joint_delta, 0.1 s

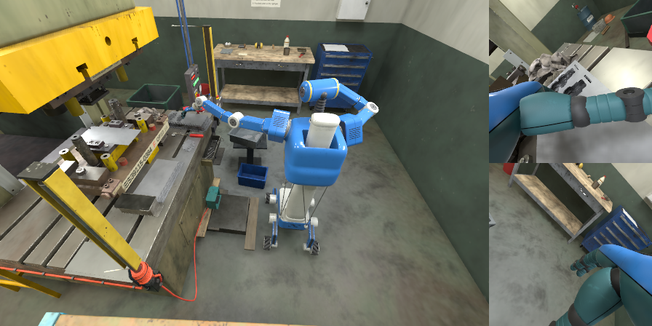R joints 72 59 -41 115 65 -98 62, 562 -142 515, 0 0 -100, 100 0 0, 96, tips 15 -12 123, 21 106 124, 4 106 125. L joints 37 70 47 30 -8 -65 21, 366 934 410, 1 14 -99, -10 -99 -14, 96, tips 108 16 67, 22 -106 124, 4 -106 125. Torso joints 483. Base. Camera -1070 326 1336, 71 7 -70, 11 -99 0

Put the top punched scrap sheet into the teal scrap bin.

L476483512546506475501499t500500500i500500500m500500500 B500500500
